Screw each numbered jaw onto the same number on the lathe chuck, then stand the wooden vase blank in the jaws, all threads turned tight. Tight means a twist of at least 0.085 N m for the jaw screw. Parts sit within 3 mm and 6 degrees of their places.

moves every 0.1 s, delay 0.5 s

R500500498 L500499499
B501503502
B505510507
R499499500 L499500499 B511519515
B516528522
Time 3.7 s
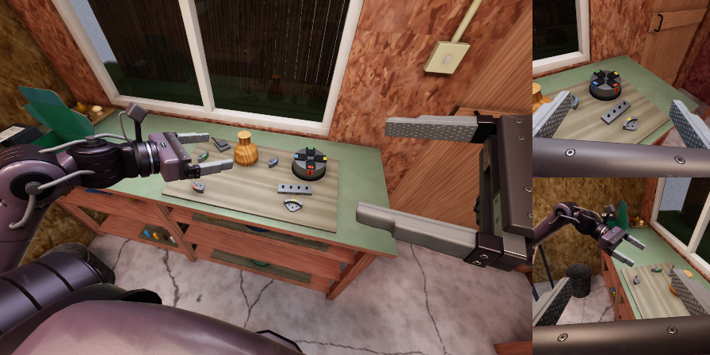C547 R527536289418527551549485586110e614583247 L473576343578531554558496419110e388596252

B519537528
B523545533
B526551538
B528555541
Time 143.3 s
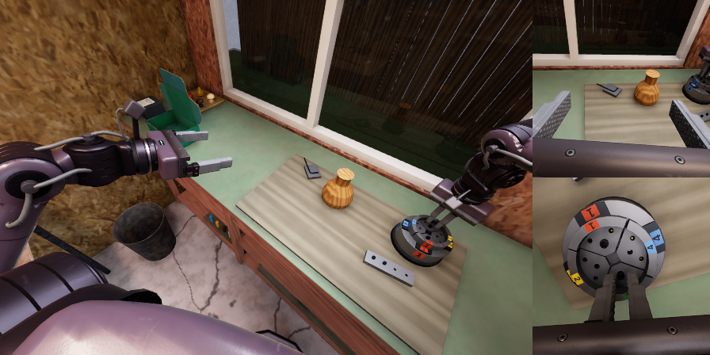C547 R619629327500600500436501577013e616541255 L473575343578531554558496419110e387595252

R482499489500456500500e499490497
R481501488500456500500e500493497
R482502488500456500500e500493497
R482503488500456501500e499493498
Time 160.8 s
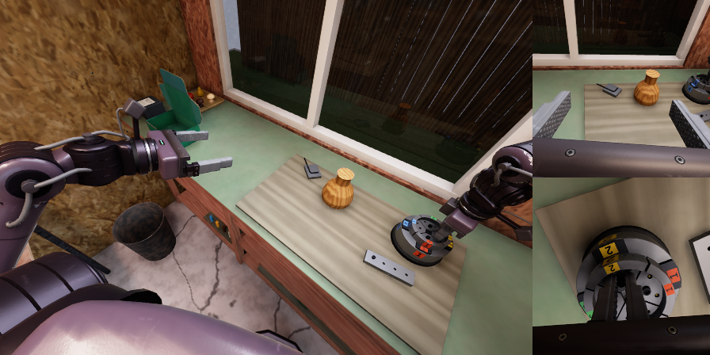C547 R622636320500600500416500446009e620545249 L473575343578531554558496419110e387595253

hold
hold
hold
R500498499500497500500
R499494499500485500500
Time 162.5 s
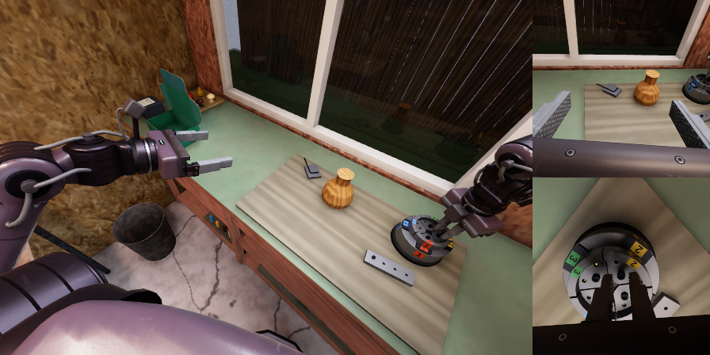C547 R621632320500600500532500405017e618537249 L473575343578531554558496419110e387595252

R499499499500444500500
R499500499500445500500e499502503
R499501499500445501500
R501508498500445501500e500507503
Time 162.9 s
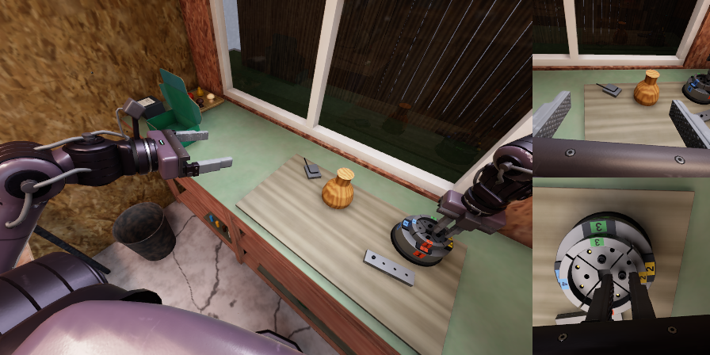C547 R621632320500600500592500460017e618535250 L473575343578531554558496419110e387595252

R502511499501447500500e501511503
R502509498500456500500e501509502
R501504498500468500483
R500501498500484500500
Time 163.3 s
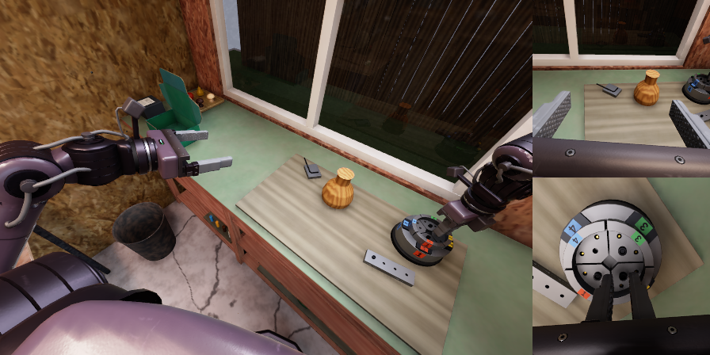C547 R621632320500600500591500542017e617535251 L473574343578531554558496419110e387595252

R500499499500495500500
hold
hold
hold
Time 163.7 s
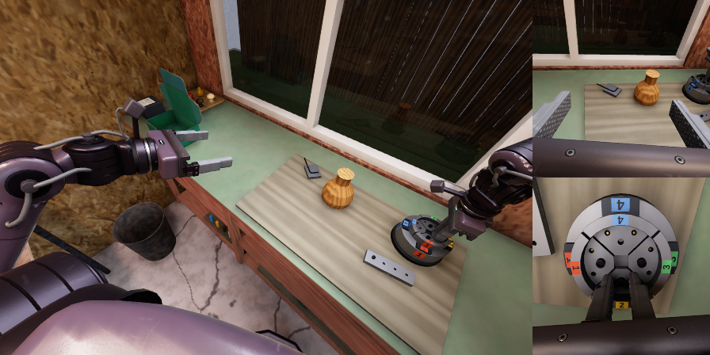C547 R621636320499600500545501589017e618538251 L473575343578531554558496419110e387595252

R500500499500504500500
R499500499500516500500
R500500499500529500500
R500500499500542500500
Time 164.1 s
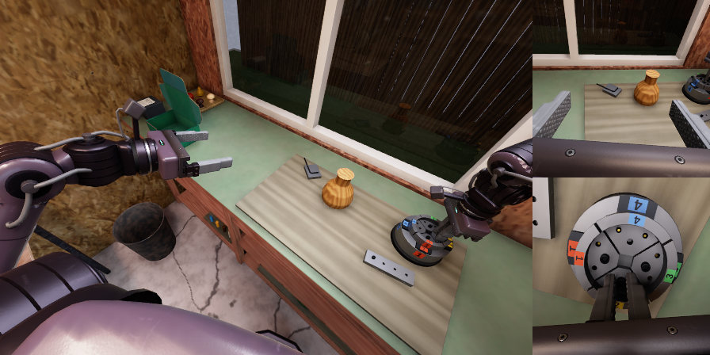C547 R622636320500600499531501595009e618538251 L473575343578531554558496419110e387595252

R500500499500551500500
R500500499500554500500
R500500499500554500500
R500500499500555499500
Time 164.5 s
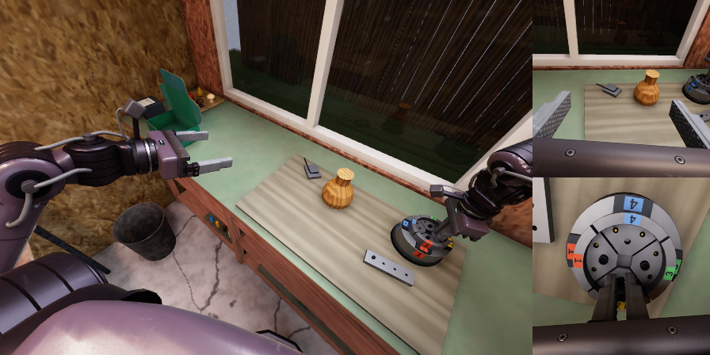C547 R622636320499600499547501588008e618539251 L473575343578531554558496419110e387595252

R500500499500555499500e500505501
R500500499500554500500e499498501
R500500499500554500500
R500500499500555500500e499500502
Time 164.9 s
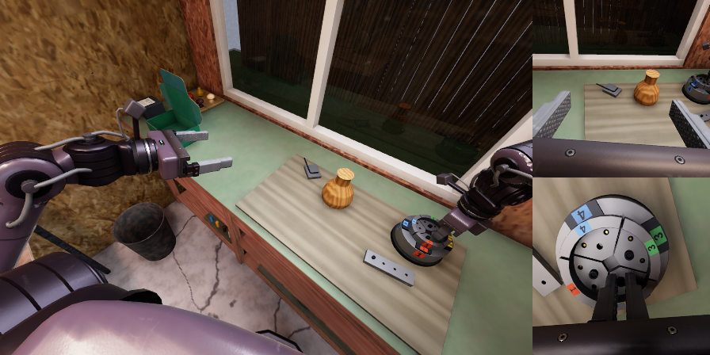C547 R622636320499600500595501531008e620544249 L473575343578531554558496419110e387595252

R500500499500555500500
R500500499500555499500e498500504
R500500499500555499500
R500500499500554500500e498497503
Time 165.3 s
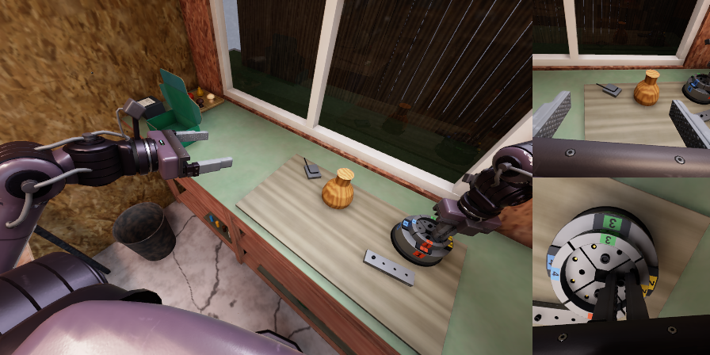C547 R621636320499600500592501460008e620544249 L473575343578531554558496419110e387595253

R500500499500555500500
R500500499500555500500e498498503
R500500499500552500500
R500500499500544500500e499501502
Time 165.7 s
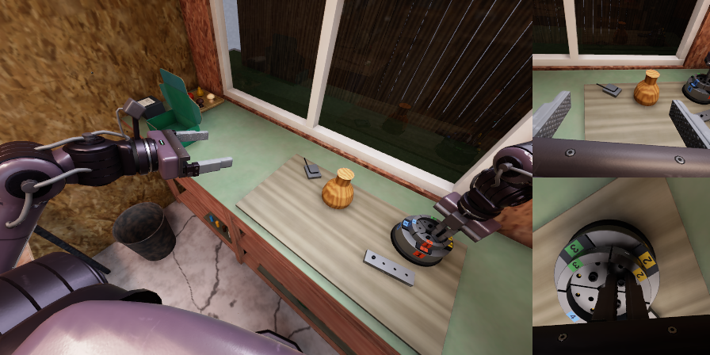C547 R621636320500600501522501402008e620545249 L473575343578531554558496419110e387595253

R500500499500534500500e498497503
R500500498500518500500
hold
R500500498500501501500
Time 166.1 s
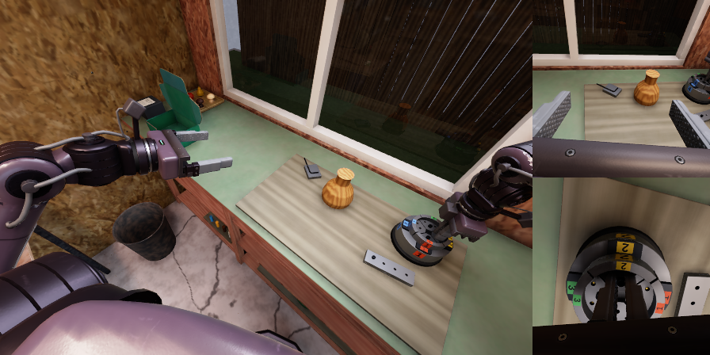C547 R621636320501600501451501413008e620544249 L473575343578531554558496419110e387595253

hold
hold
R500500499499500500510
R500500499499500500505
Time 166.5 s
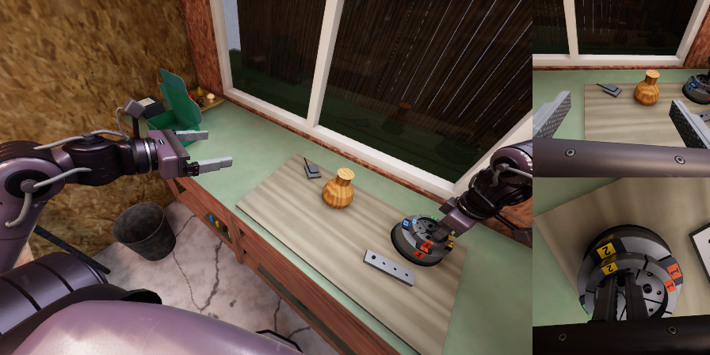C547 R621636320501600500415501448008e620544249 L473574343578531554558496419110e387595253

hold
hold
hold
hold
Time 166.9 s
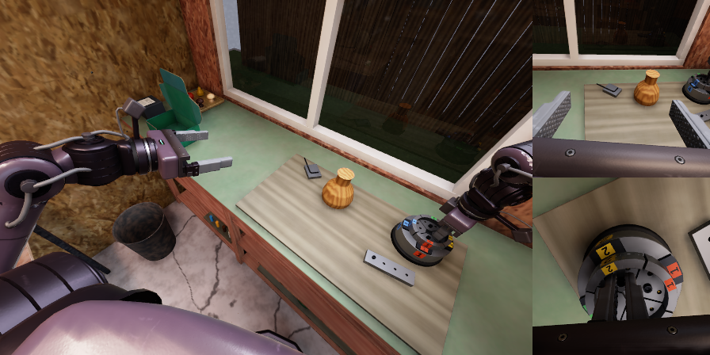C547 R621636320500600500415501448008e620544250 L473574343578531554558496419110e387595252

hold
hold
R500498498501497500500
R500494499501486500500
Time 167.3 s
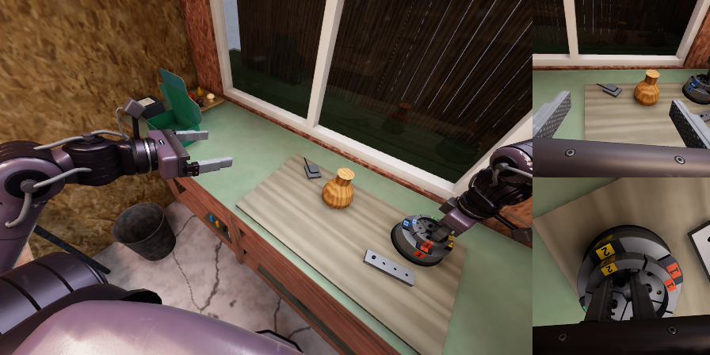C547 R621636320500600499415500448017e619544250 L473574343578531554558496419110e387595253

R500490499500472500503
R499489499500458500500
R499491499500449500500e496487503
R499495499500445500500e495486504
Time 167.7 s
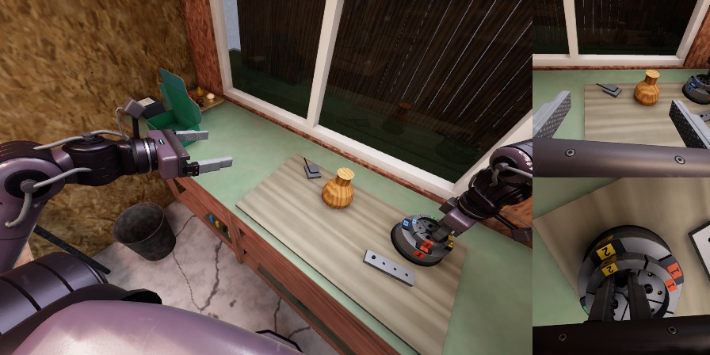C547 R621636320500600500415500447013e619544250 L473574343578531554558496419110e387595252

R500497499500445500500e495489505
R500499499500445500500
R499499499501444500500e498496502
R499499499501444500500e499500502
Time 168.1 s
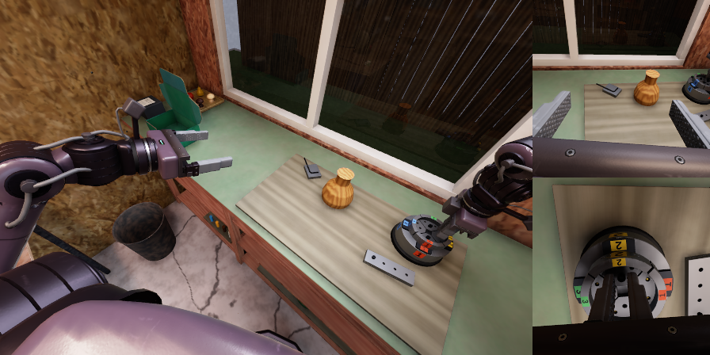C547 R621632320500600500450500413013e619541249 L473574343578531554558496419110e387595252

R499499499500445500500e499501502
R499500499500445500500
R499500499500444500500e499501502
R499499499500444500500e500504502
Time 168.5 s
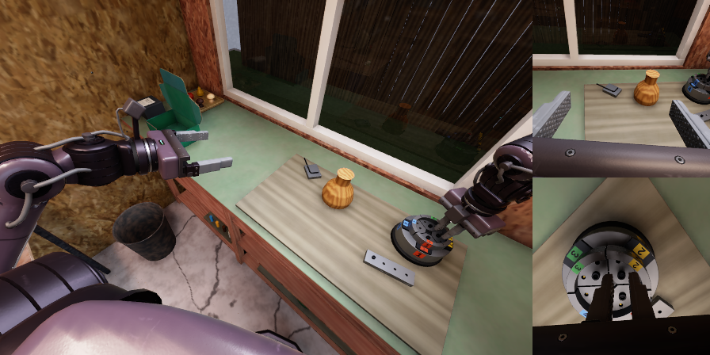C547 R621632320500600500532500405016e618536250 L473575343578531554558496419110e387595252

R500500498500445500500
R500500499500445500500e498501504
R499501499500445500500
R500507498500445501500e500507503
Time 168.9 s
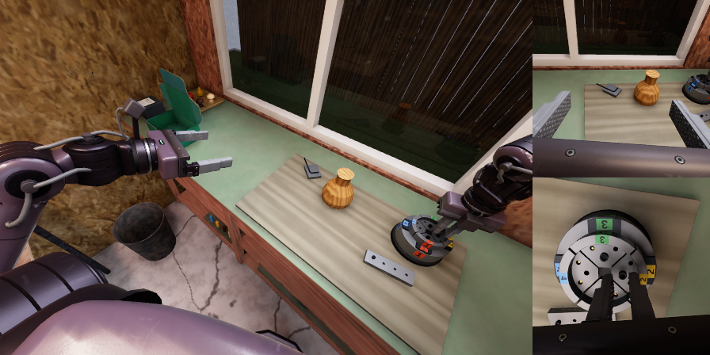C547 R621632320500600500596500472016e618535250 L473574343578531554558496419110e387595252

R501511499500448501500e500509504
R502510498500458500500e500509504
R502504498500469500484e500504501
R501501498500484500500
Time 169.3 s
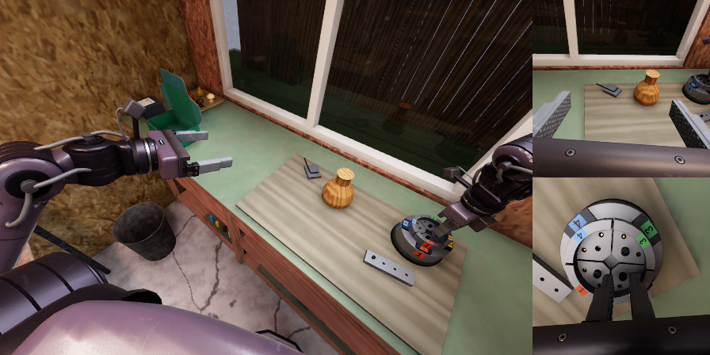C547 R621632320500600500585500552016e617535250 L473574343578531554558496419110e387595252

R500499499500495500500
hold
hold
hold
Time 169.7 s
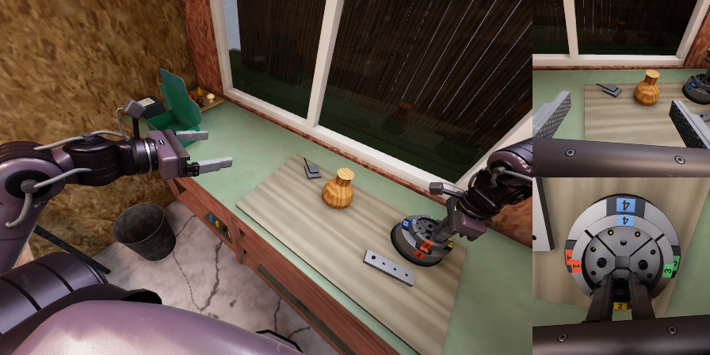C547 R621636320499600499536501593016e618538251 L473575343578531554558496419110e387595252

hold
hold
hold
hold
R500500499501503500500
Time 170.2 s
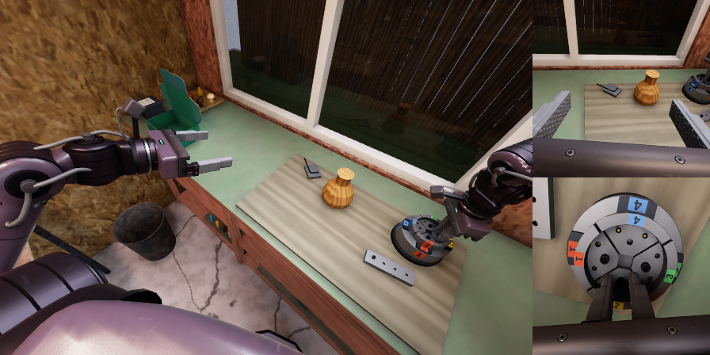C547 R622636320499600499532501595016e618538251 L473574343578531554558496419110e387595252

R499500499501515500500
R499500499500529500500
R500500499500542500500
R500500499500551500500
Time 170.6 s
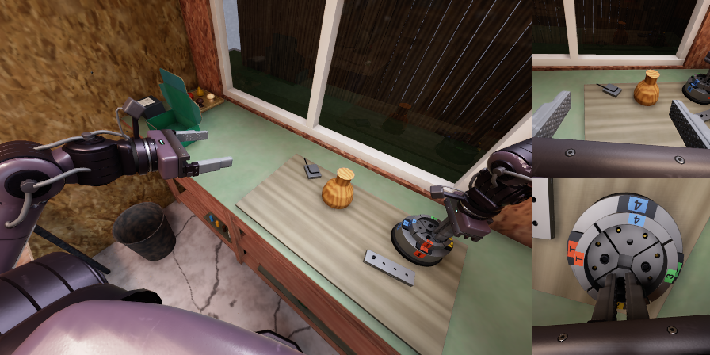C547 R622636320500600499532501595008e618538251 L473574343578531554558496419110e387595252

R500500499500554500500
R500500499500554500500
R500500499500555500500
R500500499500555500500e499501502
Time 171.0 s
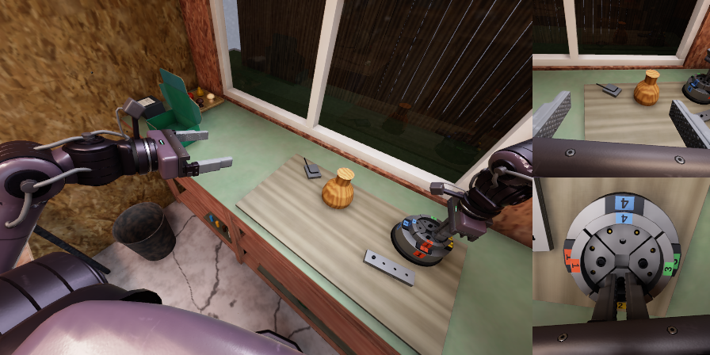C547 R621636320499600500553501585008e618539251 L473574343578531554558496419110e387595253

R500500499500555500500
R500500499500555500500e499500502
R500500499500554500500e498500504
R500500499500554500500e498501504
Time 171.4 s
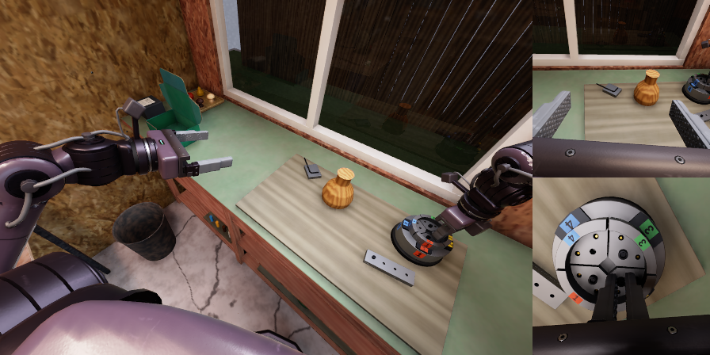C547 R621636320500600500599500511008e620545249 L473574343578531554558496419110e387595253

R500500499500555500500e498501504
R500500499500555500500e498500504
R500500499500555500500e498500504
R500500499499555500500
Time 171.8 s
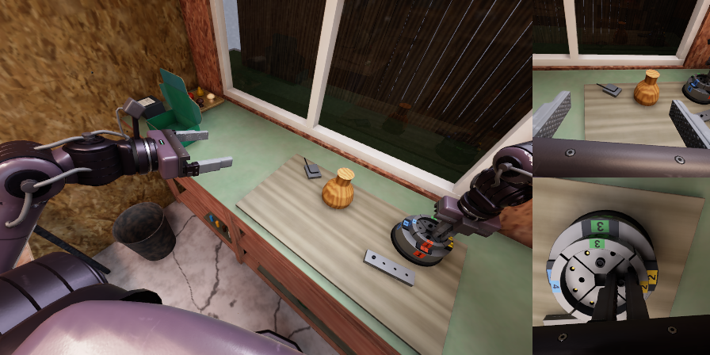C547 R621636320500600500575500434008e620545249 L473575343578531554558496419110e387595252

R500500499499554500500e498499503
R500500499500552500500
R500500499500545500500e498498503
R500500498500534500500
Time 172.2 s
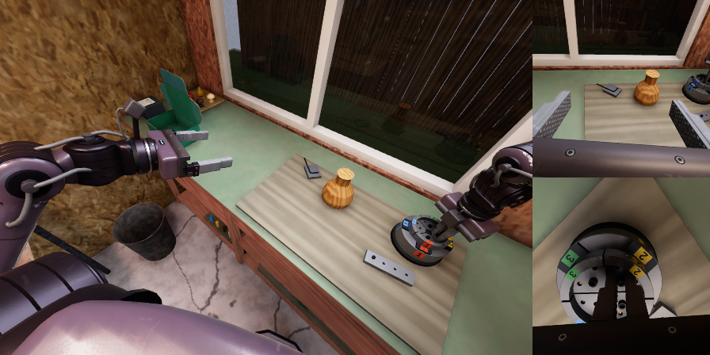C547 R621636320500600501501501400008e620545249 L473575343578531554558496419110e387595252

R500500498500518500500
hold
hold
R500500498500500500510
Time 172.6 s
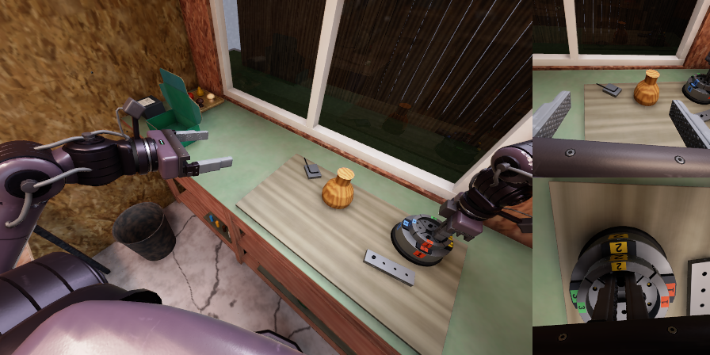C547 R621636320500600500429500429008e620544249 L473574343578531554558496419110e387595253

R500500499500500500505
hold
hold
R500499499
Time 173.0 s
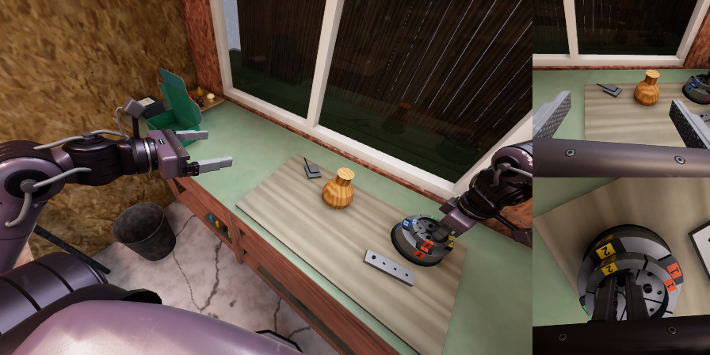C547 R621636320500600500415500448008e620544249 L473574343578531554558496419110e387595253

hold
R500498499500497500500
R500494499500487500500
R500490499500474500503e497489503
R500489499500459500500e497487502
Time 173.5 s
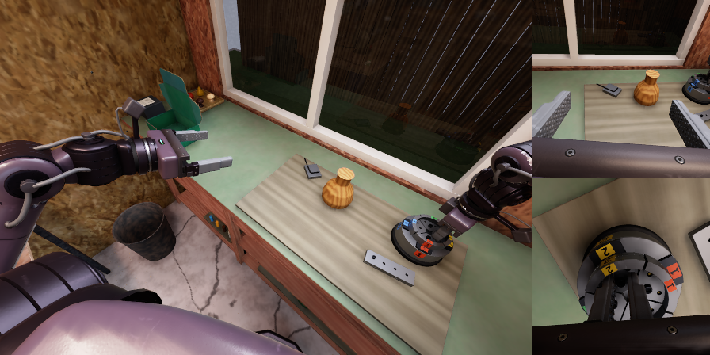C547 R621636320500600500415500448013e620544249 L473574343578531554558496419110e387595253

R499491499500449500500e497488501
R499495498500445500500e496489503
R499497499500444500500e495489505
R499498500500444500500
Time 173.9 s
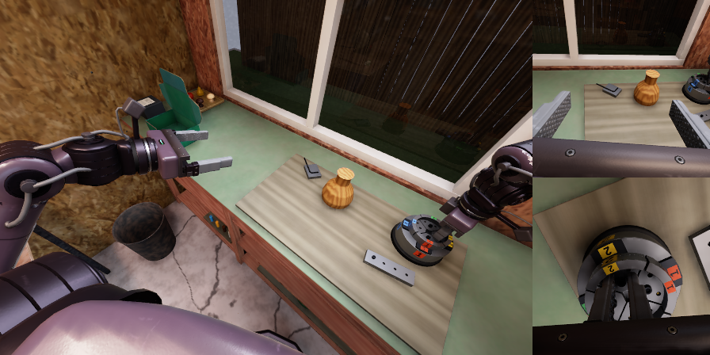C547 R621635320500600500420500441013e620544249 L473574343578531554558496419110e387595253

R499499500501444500500
R499500499501445500500e499500502
R499500498500445500500e500504502
R500500498500444500500
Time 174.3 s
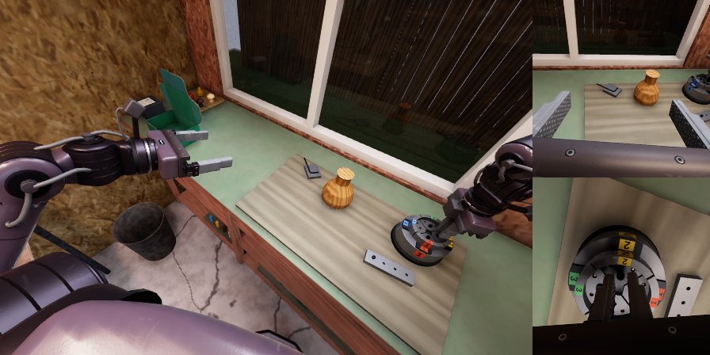C547 R621632320500600500489500401013e618537250 L473574343578531554558496419110e387595253

R500499499500444500500e499501502
R499499499500444500500
R499500499500444500500e499502503
R499499500500444500500
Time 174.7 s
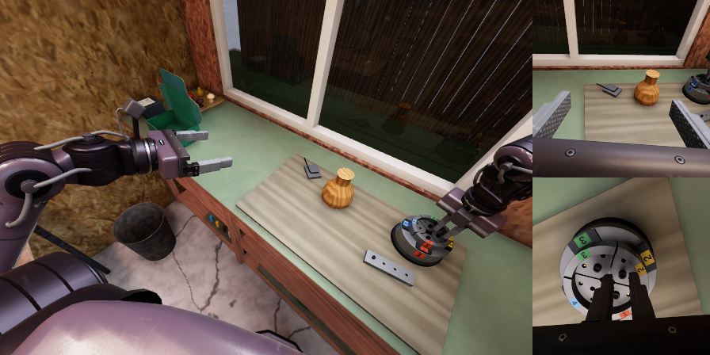C547 R621632320500600501567500426016e618536250 L473575343578531554558496419110e387595252

R500502498500445501500e499502503
R500507498500445501500e500509504
R501512498500449500500e499508505
R502509499501458500500
